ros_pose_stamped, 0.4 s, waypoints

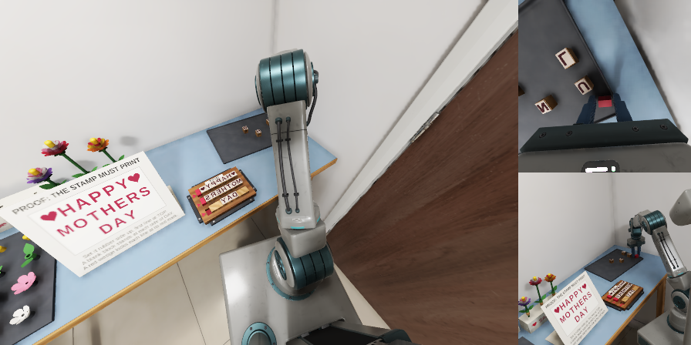R 586 -159 29, 0 1 -100, -19 -98 -1, 32. Camera -4 129 533, 59 -18 -79, -28 -96 0
pose: {position: {x: 0.5859, y: -0.1591, z: 0.0288}, orientation: {x: -0.995, y: 0.097, z: -0.001, w: 0.004}}
gripper: {position: 0.0318}

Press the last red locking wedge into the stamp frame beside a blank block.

pose: {position: {x: 0.5861, y: -0.1591, z: 0.0355}, orientation: {x: -0.995, y: 0.098, z: -0.001, w: 0.004}}
gripper: {position: 0.0000}
